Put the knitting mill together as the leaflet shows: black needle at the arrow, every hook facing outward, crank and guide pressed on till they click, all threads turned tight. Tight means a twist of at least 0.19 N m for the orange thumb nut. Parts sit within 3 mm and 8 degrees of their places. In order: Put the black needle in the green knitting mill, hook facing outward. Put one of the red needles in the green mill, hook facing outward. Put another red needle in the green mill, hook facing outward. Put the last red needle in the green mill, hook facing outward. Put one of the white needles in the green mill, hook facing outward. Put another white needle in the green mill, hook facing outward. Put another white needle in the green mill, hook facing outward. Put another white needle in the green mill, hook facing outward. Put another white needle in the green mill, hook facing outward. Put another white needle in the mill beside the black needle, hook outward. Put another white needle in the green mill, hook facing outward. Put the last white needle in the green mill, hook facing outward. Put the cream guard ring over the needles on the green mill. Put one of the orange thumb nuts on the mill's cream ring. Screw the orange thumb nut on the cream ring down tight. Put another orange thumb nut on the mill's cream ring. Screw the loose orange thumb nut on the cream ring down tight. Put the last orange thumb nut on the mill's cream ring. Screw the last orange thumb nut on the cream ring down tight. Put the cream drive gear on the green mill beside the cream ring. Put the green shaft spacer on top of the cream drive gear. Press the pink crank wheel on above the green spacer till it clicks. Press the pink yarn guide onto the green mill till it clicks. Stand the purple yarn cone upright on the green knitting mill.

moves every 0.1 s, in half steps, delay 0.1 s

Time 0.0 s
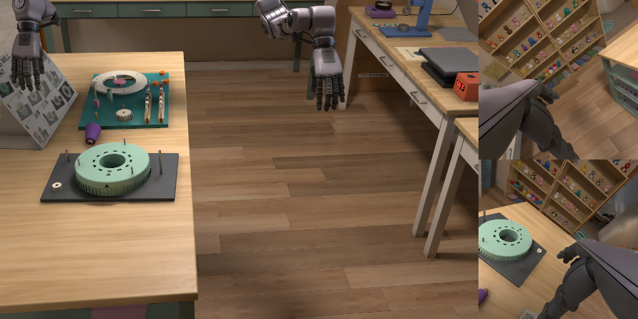C533 R351670618500600500511500401096t515488623i526605624m505606625r484606622l460602603e304598708 L563667589500600500489500599096t515512623i526395624m505394625r484394622l460398603e538644686

hold
R500494500 L500494500
R500480500e500480500 L500480500e500480500
R500462500e500464500 L500462500e500464500
R500454500e500456500 L500454500e500454500
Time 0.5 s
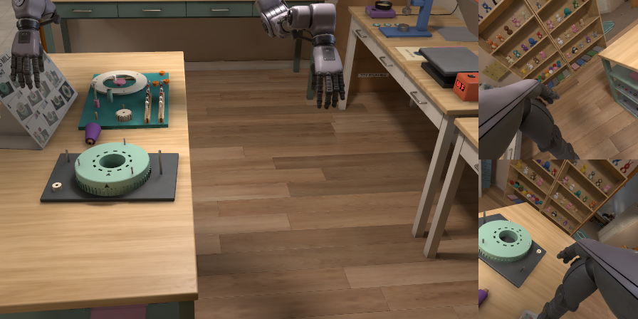C533 R351668618500600500511500401096t515488623i526605624m505606625r484606622l460602603e304597708 L563664589500600500489500599096t515512623i526395624m505394625r484394622l460398603e538643686

R498456501e500456500 L500458500e500456500
R498466501e500464500 L500468500e500464500
L500484500
hold
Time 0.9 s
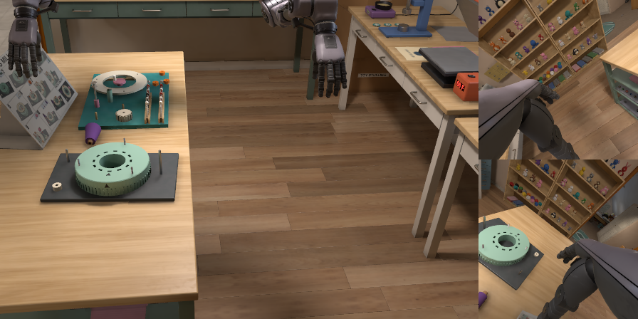C533 R351659618500600500511500401096t515488623i526605624m505606625r484606622l460602603e304588708 L563656589500600500489500599096t515512623i526395624m505394625r484394622l460398603e538634686

hold
hold
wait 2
B502503497
B505509492
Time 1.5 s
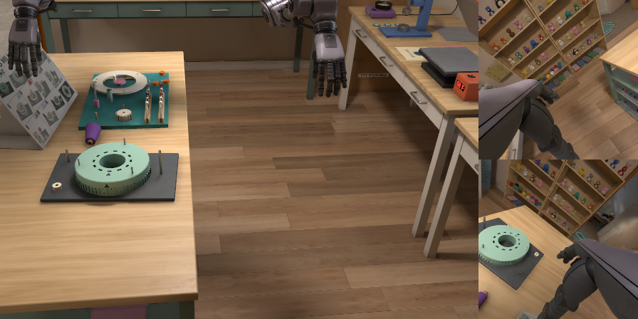C533 R351660618500600500511500401096t515488623i526605624m505606625r484606622l460602603e304587708 L563656589500600500489500599096t515512623i526395624m505394625r484394622l460398603e538633686

B508517486
B512524481
B515530476
B519535471
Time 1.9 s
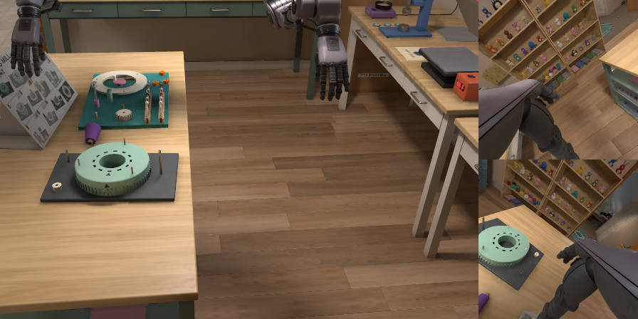C533 R354660619500600500507500400096t515488623i526605624m505606625r484606622l460602603e310587711 L564656583500600500493500600096t515512623i526395624m505394625r484394622l460398603e543633680

B522541465
B525547460
B527550458
B530555454
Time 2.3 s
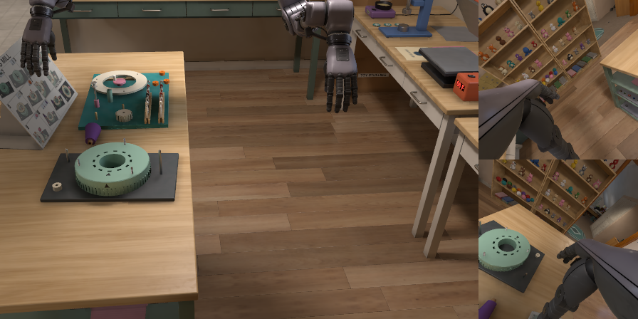C533 R361660621500600500498500400096t515488623i526605624m505606625r484606622l460602603e326587716 L567655564500600500502500600096t515512623i526395624m505394625r484394622l460398603e555633663

B532559450
B533561448
B535563446
B537565444
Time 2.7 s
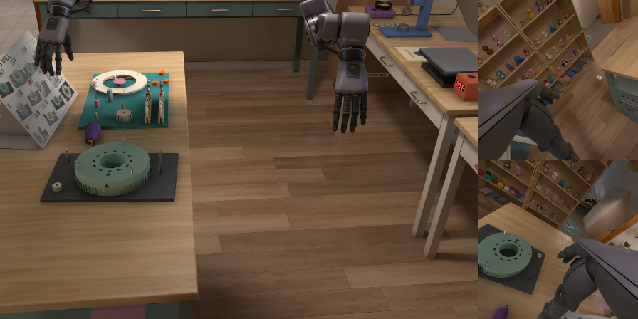C533 R372660623500600500484500401096t515488623i526605624m505606625r484606622l460602603e351587722 L568656537500600500516500599096t515512623i526395624m505394625r484394622l460398603e570633637

B536565445
B536565444
B535564446
B535562447
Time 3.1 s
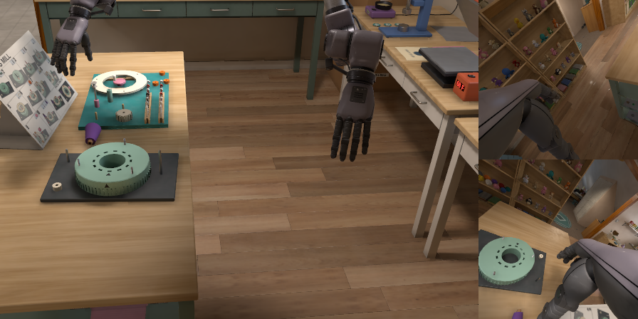C533 R385660622500600500468500405096t515488623i526605624m505606625r484606622l460602603e380587723 L565656505500600500532500595096t515512623i526395624m505394625r484394622l460398603e583633604

B534560449
B532558451
B530556453
B527551456
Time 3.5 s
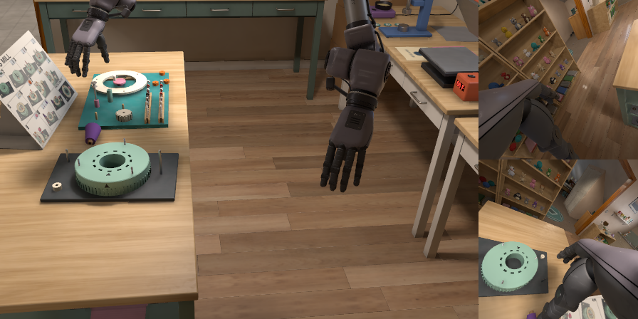C533 R397660619500600500454500411096t515488623i526605624m505606625r484606622l460602603e407587720 L556656477500600500546500589096t515512623i526395624m505394625r484394622l460398603e589633572

R498498501 B525547460
B522541465
B519535471
B516530475
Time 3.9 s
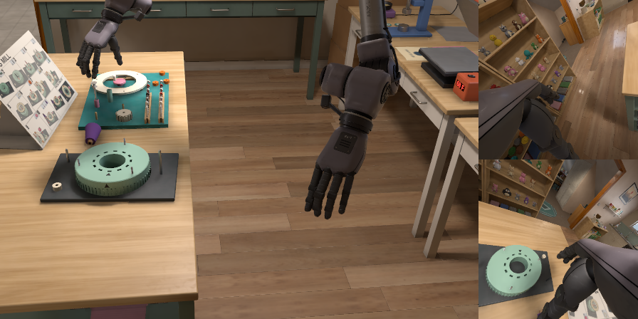C533 R405660616500600500444500417096t515488623i526605624m505606625r484606622l460602603e428587716 L548655457500600500556500583096t515512623i526395624m505394625r484394622l460398603e591633547

B512524480
B508516486
B504509493
hold
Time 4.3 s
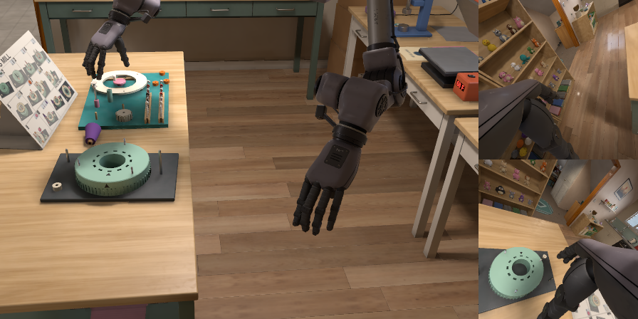C533 R410660614500600500439500421096t515488623i526605624m505606625r484606622l460602603e438587712 L542655446500600500561500579096t515512623i526395624m505394625r484394622l460398603e591633534

hold
hold
hold
hold
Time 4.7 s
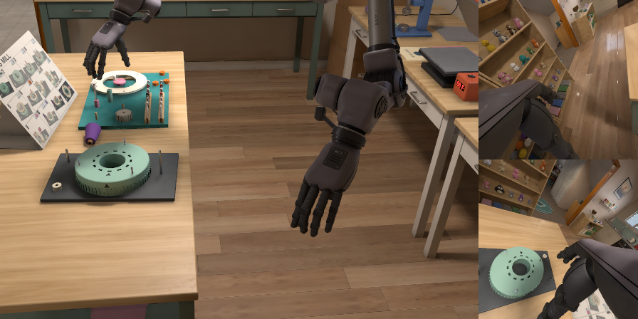C533 R410659614500600500439500421096t515488623i526605624m505606625r484606622l460602603e439587712 L542656446500600500561500579096t515512623i526395624m505394625r484394622l460398603e591633533

hold
Rm500487500r500495501
Rm500461491r502472499l503485506
Rm500444468r505441477l510455501
Ri500499500m500455454r504443451l512438476
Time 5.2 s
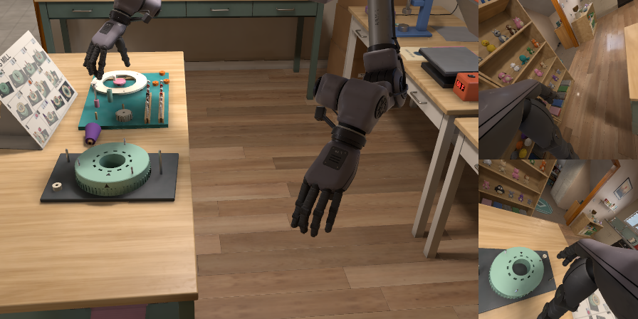C533 R410659614500600500439500421094t515488623i526605624m505589624r485596623l461598605e439587712 L542656446500600500561500579096t515512623i526395624m505394625r484394622l460398603e591633533

Rm500478461r502469452l508455453
Rr500493469
Ri500501500
Rm500500498r500499495l500500495
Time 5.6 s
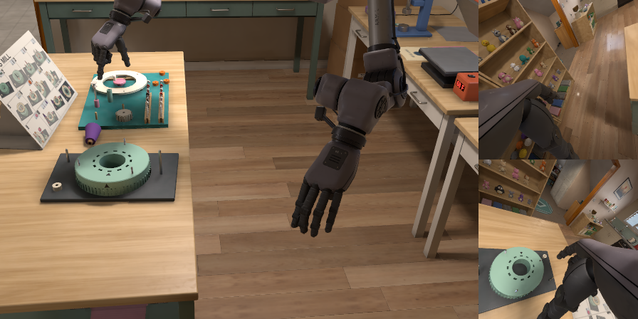C533 R410659614500600500438500421071t515488623i526604625m505543576r489541571l473536566e439587712 L542656446500600500561500579096t515512623i526395624m505394625r484394622l460398603e591633533

Rr500500498l500501496
R500502503503498500500
R497508510506496501500e500500500
R495514516508494501500e501502502
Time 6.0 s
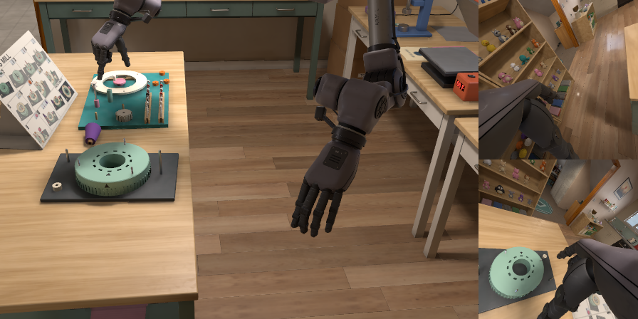C533 R410660614500600501439501421072t515488623i526605625m505544574r489540566l473538560e438587712 L542656446500600500561500579096t515512623i526395624m505394625r484394622l460398603e591633533

R492522523513492501500e501502502
R490526530517490500500e499498498
R490530537520486500500e497498500
R492536546524482499500e500496500
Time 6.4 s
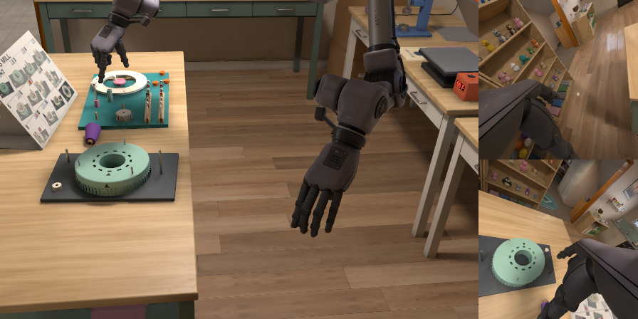C533 R408664619499600510443507418072t515488623i526605625m505544574r489540566l473538559e439587712 L542656446500600500561500579096t515512623i526395624m505394625r484394622l460398603e591633533

R490540554526478498500e500496500
R491542562529474496500e498496501
R491542566531470495500e497494500
R493544572531468492500e497496500
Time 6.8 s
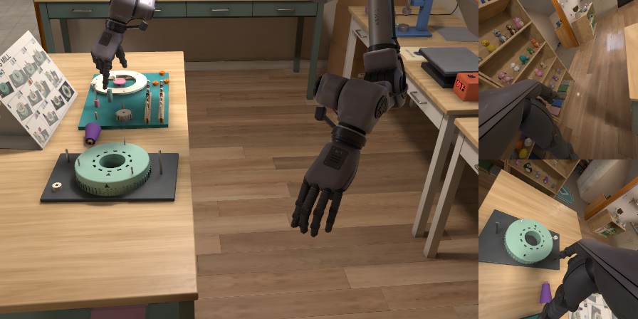C533 R406672631497596527457523413072t515488623i526605625m505544574r489540566l473538559e439587712 L542655446500600500561500579096t515512623i526395624m505394625r484394622l460398603e591633533

R496540572530466490500e497494500
R498538578529462486500e497494500
R502538580527458483500
R505536581523456481500
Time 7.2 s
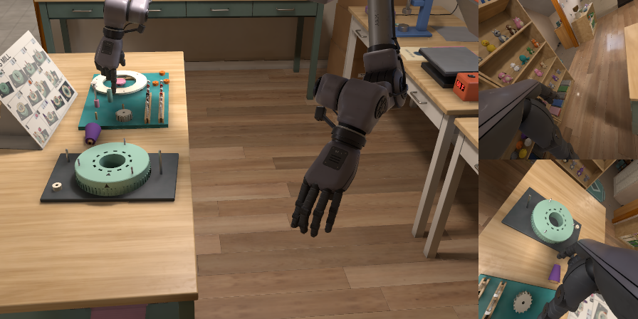C533 R405680647495588546481545413072t515488623i526605625m505544574r489540566l473538559e438586712 L542655446500600500561500579096t515512623i526395624m505394625r484394622l460398603e591633533

R509532580521456477500
R511526579517454475500
R515524574511454472500
R517520567506456471500
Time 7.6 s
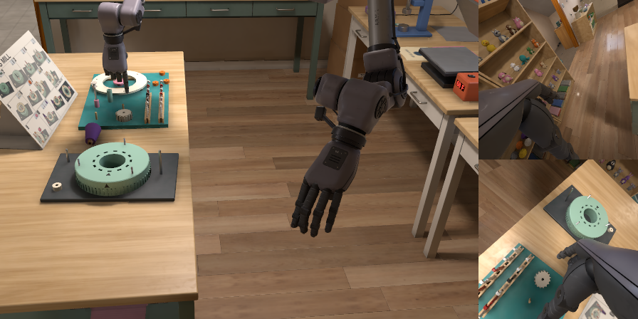C533 R407687664491582557517557420072t515488623i526605625m505544574r489540566l473538559e438584712 L542656446500600500561500579096t515512623i526395624m505394625r484394622l460398603e591633533

R521518562499456468500
R519514556496456471500
R521512552490458470500
R524510542486462471500
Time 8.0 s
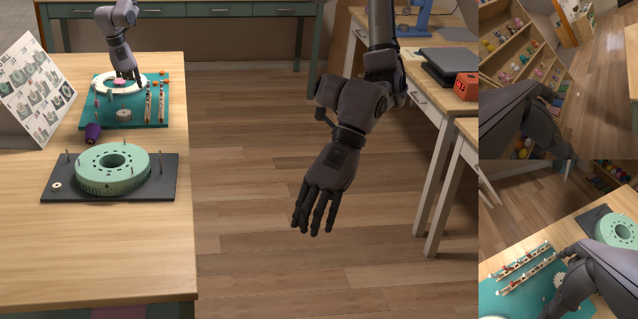C533 R411691678491583554553550432072t515488623i526605625m505544574r489540566l473538559e437583712 L542655446500600500561500579096t515512623i526395624m505394625r484394622l460398603e591633533

R519506536483464473500
R520504530479466475500
R519504523476470478500
R516502518473472480500
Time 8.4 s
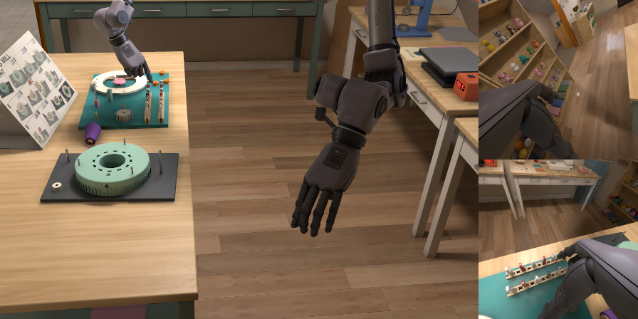C533 R416693685495591541578529444072t515488623i526605625m505544574r489540566l473538559e437583712 L542655446500600500561500579096t515512623i526395624m505394625r484394622l460398603e591633533

R517500513473474483500
R514498509473478487500
R511498505475482489500
R510500503476484491500
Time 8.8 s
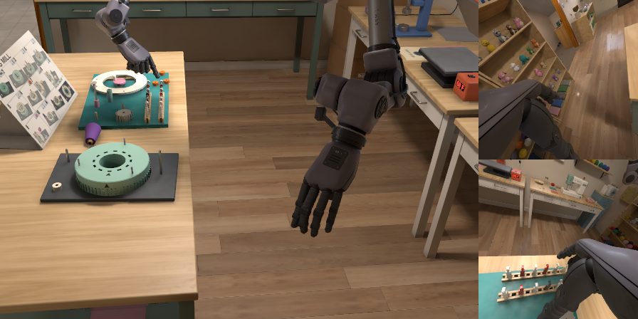C533 R419694687500598522589510456072t515488623i526605625m505544574r489540566l473538559e436581711 L542655446500600500561500579096t515512623i526395624m505394625r484394622l460398603e591633533

R507498500478486494500
R507498500482490496500
R504498499485492496500
R502498499488494497500
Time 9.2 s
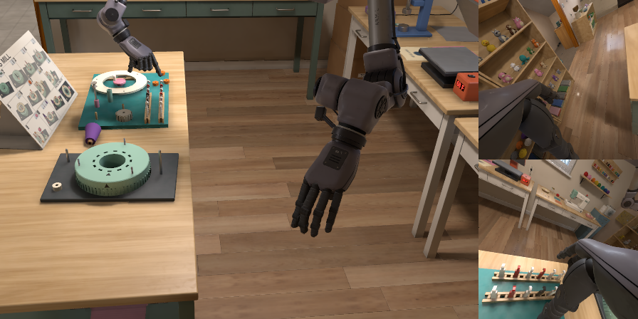C533 R421693687504600507594499465072t515488623i526605625m505544574r489540566l473538559e436581711 L542655446500600500561500579096t515512623i526395624m505394625r484394622l460398603e591633533

R502498499493496498500
R502498499497498500500
hold
hold
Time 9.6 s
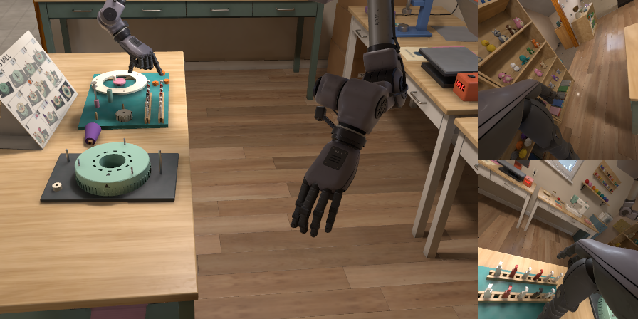C533 R421693686505600501595495468072t515488623i526605625m505544574r489540566l473538559e436581711 L542655446500600500561500579096t515512623i526395624m505394625r484394622l460398603e591633533

R499522498t500502501i500498501
R498542494t500505501i499495501
R503556490t500508501i499492501
R501554492t500510501i499491500
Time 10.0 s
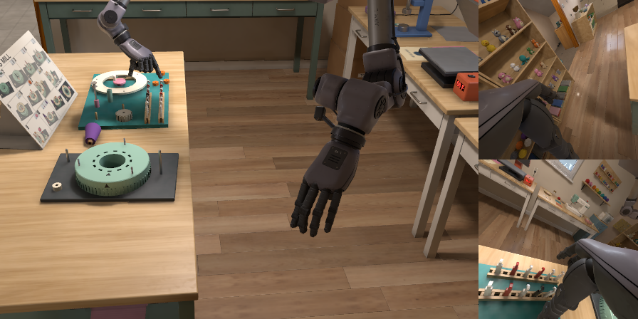C533 R421697686505600500595495468069t515489623i526602625m505544574r489540566l473538559e442590714 L542656446500600500561500579096t515512623i526395624m505394625r484394622l460398603e591633533

R501542494t500511501i499490500
R500530497i499490500
R497514500i499490500
Rt500502498i499490500
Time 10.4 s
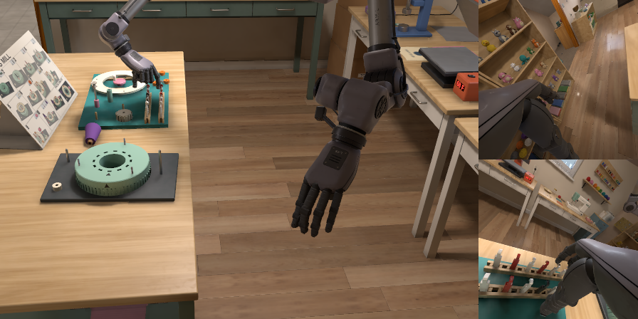C533 R421706684505600500595495468049t515503626i524589626m505544574r489540566l473538559e449605712 L542655446500600500561500579096t515512623i526395624m505394625r484394622l460398603e591633533

R500500500t500505499i499490500
Rt500509500i499489500
Rt500510500i499489500
Rt500510500i499489500
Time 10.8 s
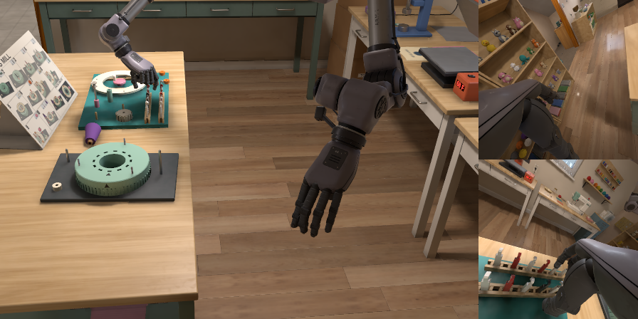C533 R421707685505600501595495468037t515508624i523576626m505544574r489540566l473538559e449606711 L542656446500600500561500579096t515512623i526395624m505394625r484394622l460398603e591633533

Rt500509500i499492500
Rt500509500i500494500
Rt500510500i500496500
Rt500510500
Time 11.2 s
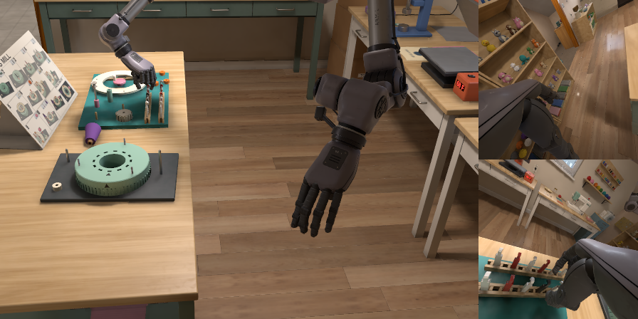C533 R421707685505600501595495468019t515520625i522565626m505544574r489540566l473538559e449606711 L542656446500600500561500579096t515512623i526395624m505394625r484394622l460398603e591633533

Rt500505499i499493498
R500502500t500501500i500499500
R500516500t500502500i500501500
R501534502499502498500t500506499i500496499m500500499
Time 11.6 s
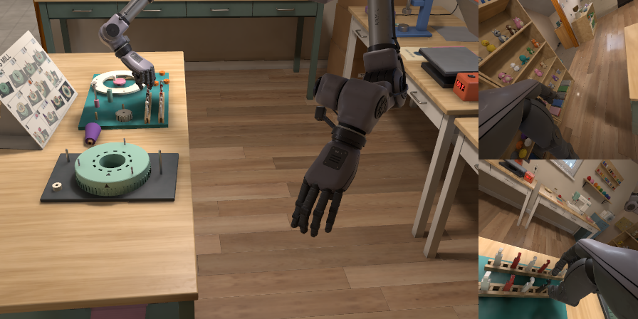C533 R421707685505600501595495468008t515528624i522559625m505544574r489540566l473538559e449606711 L542655446500600500561500579096t515512623i526395624m505394625r484394622l460398603e591633533

R501544502t501515496i499486495m500500497r500500497l500500498
R500546500t500501500i500502500m500500501r500499500l500499500
R499538498m500500501r500500501l500500501
R502528499t499493502i501510503l500500501
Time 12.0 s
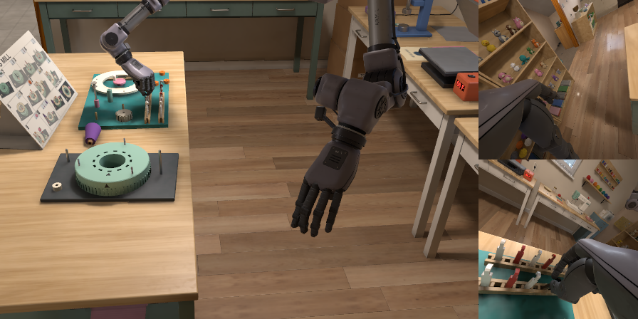C533 R421715685506600500594494467000t516537622i521553623m505543573r489540564l473538558e453617706 L542656446500600500561500579096t515512623i526395624m505394625r484394622l460398603e591633533

R500514500
Ri500501500
hold
Rt500503500i500498500
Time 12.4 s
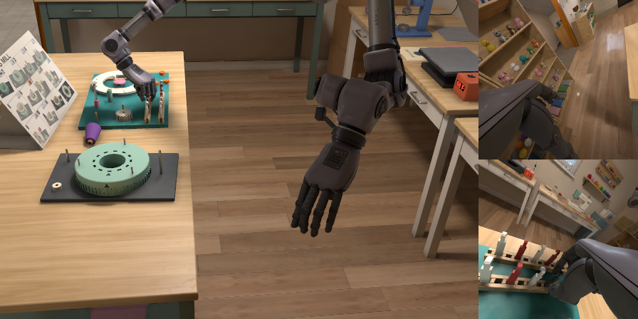C533 R422718685506600500594494467008t515531624i522563626m505543574r489540566l473538559e454620703 L542656446500600500561500579096t515512623i526395624m505394625r484394622l460398603e591633533

Rt500505500i500496500
Rt500505500
Rt500505500i500495500
Rt500504500i500496500
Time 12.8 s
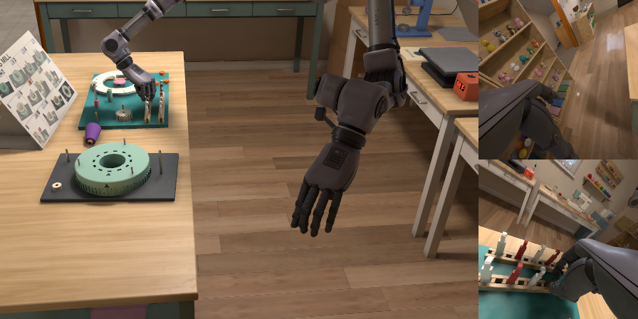C533 R421718685506600500594495467002t515535624i522559625m505543574r489540566l473538559e454620703 L542656446500600500561500579096t515512623i526395624m505394625r484394622l460398603e591633533

Rt500504500i500496500
Rt500505500i500495500
Rt500502499i500498499
R500502500t501506497i500494497m500500499r500500498l500500499
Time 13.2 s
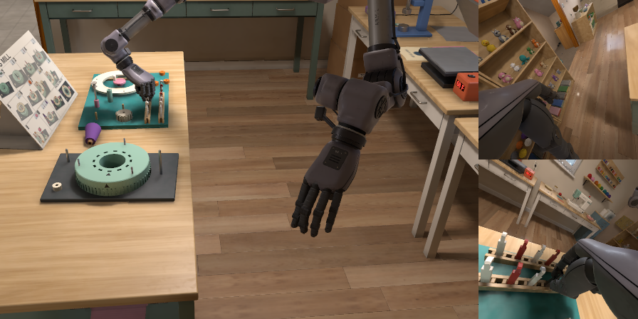C533 R421718685506600500594495467000t515538625i521556626m505543574r489540566l473538559e454620703 L542655446500600500561500579096t515512623i526395624m505394625r484394622l460398603e591633533

Rt501510496i499490495m500500497r500500497l500500497
Rt501511496i499489496r500500497
Rt502510497i499490496m500500497r500500497l500500497
Rm500500497r500500497l500500498
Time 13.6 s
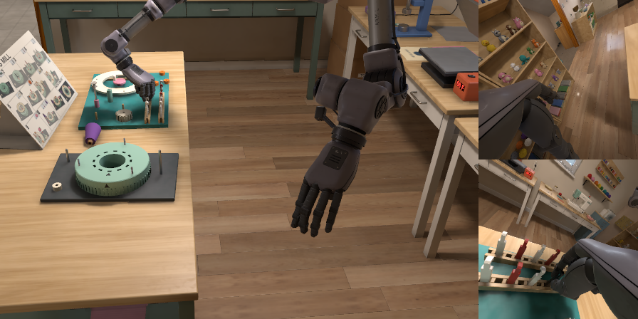C533 R421719685506600500594495467000t514540624i521554625m505544572r489540564l473538557e454621702 L542655446500600500561500579096t515512623i526395624m505394625r484394622l460398603e591633533

Rm500500497r500500497l500500498
Rm500500497r500500497l500500498
R500496500
R500482500m500500497r500501497l500501498
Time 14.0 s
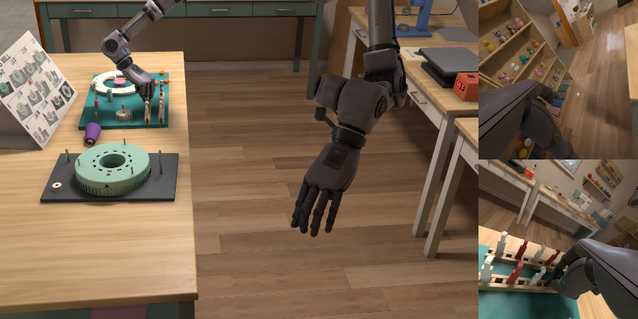C533 R421719685506600500594495467000t514539624i521554625m505544568r489540560l473538554e454621702 L542655446500600500561500579096t515512623i526395624m505394625r484394622l460398603e591633533

R498466501
R498446501m500500497l500501498
R499428498t503510496m500501498r500501499
R498406487499504498500
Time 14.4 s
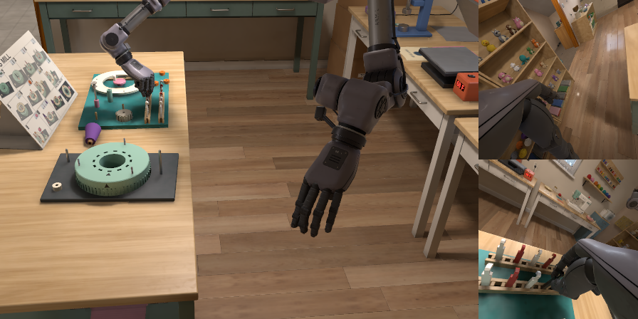C533 R421712685505600500594495467000t514539624i521554625m505544565r488541557l473539552e452613708 L542655446500600500561500579096t515512623i526395624m505394625r484394622l460398603e591633533

R496400468499510498500m500501499r500501499l500501499
R494430428499528498500
R491472393499546498500
R492496374498554497500
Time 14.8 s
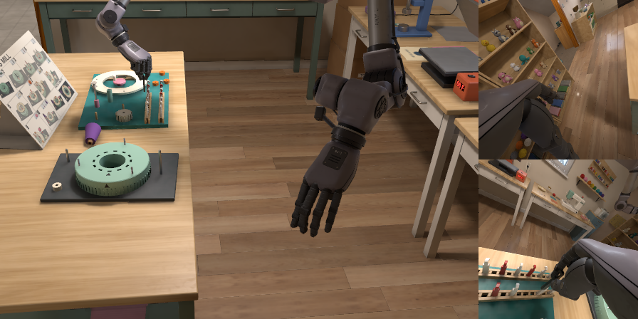C533 R420694678505600501591496459000t514540623i521554625m505545563r488542556l472539551e440588712 L541656446500600500561500579096t515512623i526395624m505394625r484394622l460398603e591633533

R489502374499552498500
R487504371497552500500
R487506371497552500500
R485504372498552501500
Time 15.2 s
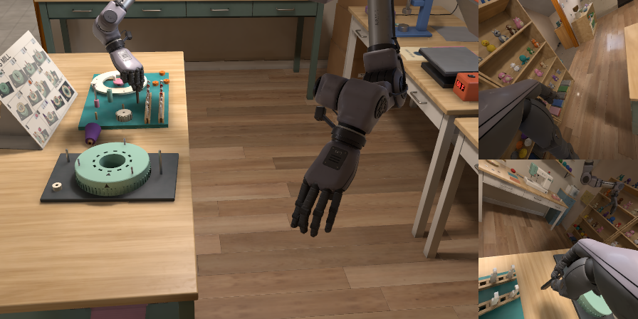C533 R418694651506600498569494428000t514540623i521554625m505545563r488542556l472540551e443599711 L542655446500600500561500579096t515512623i526395624m505394625r484394622l460398603e591633533

R487504371498552501500
R487504371497552502500t504510497r500501500l500501500
R487504371497552502500
R485504372498552501500
